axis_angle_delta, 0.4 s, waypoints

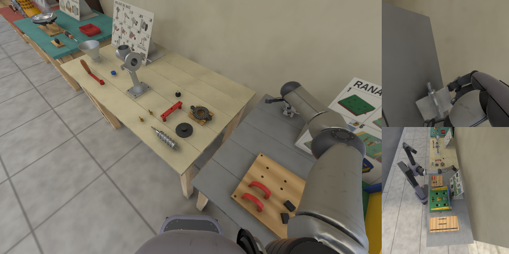R 632 -468 -22, -20 -39 -90, 88 -47 1, 34, tips 13 8 105, 13 71 106, 5 37 63, -8 33 55. Base. Camera 124 0 526, 58 2 -82, 3 -100 0

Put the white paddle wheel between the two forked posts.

position: 0.0 0.0 0.0; gripper: 2.5; thumb: 0.0 0.6 0.0; index: 0.0 -0.8 0.0; middle: 0.0 0.0 0.0; ring: 0.0 0.0 0.1
base: 0.0 0.0 0.0
